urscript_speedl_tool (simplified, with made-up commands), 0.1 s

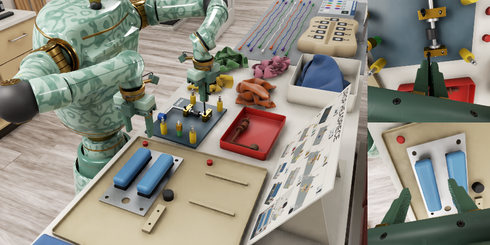R -166 596 826, 1 100 0, 90 0 -44, 64. L 36 626 1044, 0 100 1, 76 -1 65, 4. Base. Camera 737, -3 57 82, 100 6 0

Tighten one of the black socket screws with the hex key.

right: speedl(in_tool([0.000, 0.000, 0.000, 0.00, 0.00, 0.00]), a=5)
right: rq_move(107)
left: speedl(in_tool([0.005, 0.012, 0.001, -0.02, -0.03, 2.21]), a=5)
left: rq_move(255)
set_base([0.000, 0.000, 0.00])
